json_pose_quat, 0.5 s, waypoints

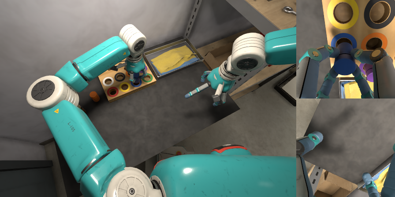R 370 1 171, 1 0 -100, 95 30 1, 92, tips 0 -53 123, 96 0 108, 0 52 123, -96 0 109. L 483 292 89, 0 -1 -100, 31 95 -1, 27, tips 0 20 123, 22 0 123, 0 -20 122, -18 0 123. Base. Camera 122 248 642, 41 -3 -91, 2 -100 4
{"right": {"position": [0.370, 0.001, 0.171], "rotation": [0.002, 0.590, 0.808, 0.002], "gripper": 0.092, "thumb": [0.000, -0.053, 0.123], "index": [0.096, 0.000, 0.108], "middle": [0.000, 0.052, 0.123], "ring": [-0.096, 0.000, 0.109]}, "left": {"position": [0.483, 0.292, 0.089], "rotation": [0.002, 0.156, 0.988, -0.005], "gripper": 0.027, "thumb": [0.000, 0.020, 0.123], "index": [0.022, 0.000, 0.123], "middle": [0.000, -0.020, 0.122], "ring": [-0.018, 0.000, 0.123]}, "base": [0.000, 0.000, 0.000]}

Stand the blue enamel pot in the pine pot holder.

{"right": {"index": [0.096, 0.000, 0.109], "middle": [0.000, 0.053, 0.123], "ring": [-0.097, 0.000, 0.108]}, "left": {"position": [0.481, 0.293, 0.086], "rotation": [0.003, 0.156, 0.988, -0.005], "gripper": 0.012, "thumb": [0.000, 0.012, 0.119], "index": [0.008, 0.001, 0.117], "middle": [0.001, -0.008, 0.116], "ring": [-0.005, 0.001, 0.117]}}
